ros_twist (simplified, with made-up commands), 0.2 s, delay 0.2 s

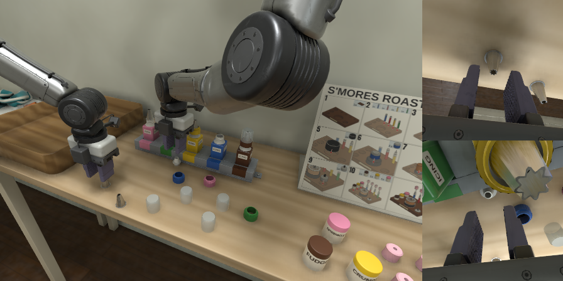R 137 59 78, 0 0 -100, -14 -99 0, 28. L -15 192 51, 0 0 -100, 0 -100 0, 32. Base. Camera -349 -199 422, 82 25 -51, 33 -94 6

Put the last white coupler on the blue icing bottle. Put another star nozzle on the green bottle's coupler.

right_twist: {linear: {x: -0.001, y: 0.001, z: -0.016}, angular: {x: 0.01, y: -0.01, z: 0.07}}
right_gripper: {position: 0.028}
left_twist: {linear: {x: 0.000, y: 0.000, z: 0.000}, angular: {x: 0.00, y: 0.00, z: 0.00}}
left_gripper: {position: 0.032}
cmd_vel: {linear: {x: 0.000, y: 0.000}, angular: {z: 0.00}}
